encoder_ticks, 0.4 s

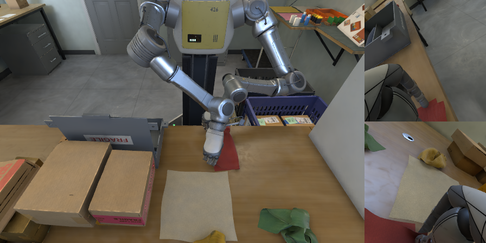R joints 89 17 -117 92 49 -67 134, 653 37 24, 0 0 -100, 95 -33 0, 0, tips 17 43 133, 18 55 134, 7 49 68, -11 46 61. L joints 33 36 -57 125 50 -77 -4, 450 50 20, -2 16 -99, -14 98 17, 18, tips 15 -27 134, 17 -75 135, 7 -47 80, -11 -44 72. Torso joints 702. Base. Camera 1099 -71 682, -72 -3 -69, -3 100 -1
3059,2245,722,3096,2609,1280,3568,0,17,43,133,18,55,134,7,49,68,-11,46,61,2419,2460,1402,3473,2618,1176,2001,18,15,-27,134,17,-75,135,7,-47,80,-11,-44,72,702,0,0,2048

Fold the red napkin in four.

3052,2240,724,3063,2613,1296,3546,0,17,51,130,19,48,131,7,49,68,-11,47,61,2419,2459,1399,3469,2617,1175,2001,21,14,-27,134,16,-82,136,7,-47,79,-11,-43,72,701,0,0,2048
